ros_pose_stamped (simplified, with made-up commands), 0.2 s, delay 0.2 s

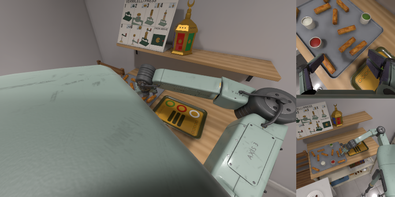R 426 489 118, 22 52 -83, 95 -32 5, 114. Base. Head 58 42. Camera 200 71 514, 39 63 -67, 85 -53 0
pose: {position: {x: 0.4262, y: 0.4892, z: 0.1178}, orientation: {x: -0.773, y: -0.563, z: -0.251, w: 0.150}}
gripper: {position: 0.1139}
base: {forward: 0.0000, left: 0.0000, turn_left: 0.000}
head: {pan: 1.014, tilt: 0.740}

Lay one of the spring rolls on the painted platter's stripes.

pose: {position: {x: 0.4161, y: 0.5891, z: 0.1060}, orientation: {x: -0.698, y: -0.631, z: -0.274, w: 0.201}}
base: {forward: -0.0001, left: 0.0002, turn_left: 0.000}
